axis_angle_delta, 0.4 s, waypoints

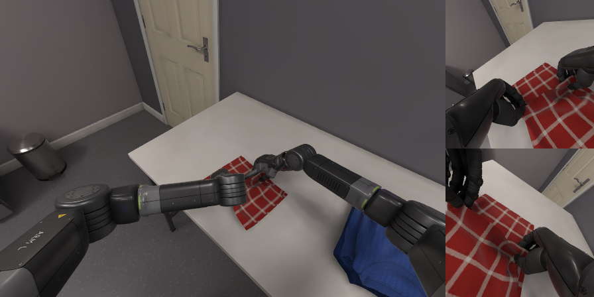R 550 -178 838, -5 7 -100, 83 56 0, 1, tips 16 45 121, 21 60 125, 4 61 124, -12 57 122, -28 59 109. L 469 -50 891, 11 -22 -97, -90 -44 0, 0, tips 16 -44 122, 21 -57 125, 5 -56 124, -12 -54 122, -28 -55 109. Base. Head -3 45. Camera 74 -6 1486, 71 -4 -70, -5 -100 0

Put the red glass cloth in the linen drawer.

right position: 0.0 0.1 2.0; rotation: 0.38 0.26 0.89 2.1; gripper: 0.0; thumb: 0.1 1.0 -0.4; index: 0.0 -0.9 -0.3; middle: 0.0 -0.2 -0.1; ring: 0.0 -0.1 0.0; little: 0.0 -0.1 0.0
left position: 0.0 0.0 0.6; thumb: 0.1 -0.9 -0.3; index: -0.1 0.8 -0.3; middle: 0.0 0.2 -0.1; ring: 0.0 0.0 0.0; little: 0.0 -0.1 0.0
base: 0.0 0.0 0.0
